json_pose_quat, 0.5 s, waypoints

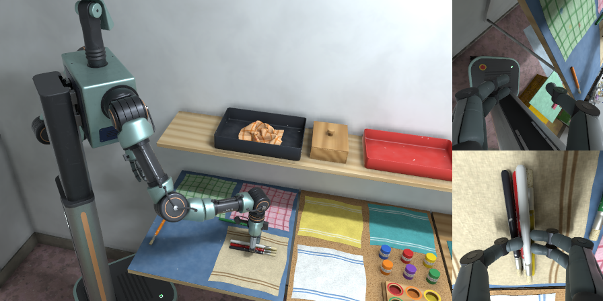R 431 -460 794, 0 0 -100, 68 74 0, 9, tips 0 -15 129, 12 12 131, -12 12 131. L 187 92 834, 14 -54 -83, 1 -84 55, 59, tips 0 39 146, 12 -38 146, -12 -38 146. Base. Camera -216 -1330 1975, 42 71 -56, 87 -49 2
{"right": {"position": [0.431, -0.460, 0.794], "rotation": [0.001, -0.364, -0.931, 0.000], "gripper": 0.009, "thumb": [0.000, -0.015, 0.129], "index": [0.012, 0.012, 0.131], "middle": [-0.012, 0.012, 0.131]}, "left": {"position": [0.187, 0.092, 0.834], "rotation": [0.284, 0.956, 0.026, 0.067], "gripper": 0.059, "thumb": [0.000, 0.039, 0.146], "index": [0.012, -0.038, 0.146], "middle": [-0.012, -0.038, 0.146]}, "base": [0.000, 0.000, 0.000]}

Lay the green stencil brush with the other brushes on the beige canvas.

{"right": {"position": [0.432, -0.459, 0.794], "gripper": 0.019, "thumb": [0.000, -0.019, 0.129], "index": [0.012, 0.017, 0.130], "middle": [-0.012, 0.017, 0.130]}, "left": {"position": [0.186, 0.092, 0.834]}}
